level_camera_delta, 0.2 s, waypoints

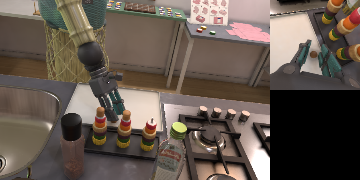R -8 546 637, 46 82 -34, -60 0 -80, 34. Base. Camera 592, 6 56 82, 99 -11 0

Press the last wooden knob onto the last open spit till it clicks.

R500506500500500500500 B500500500
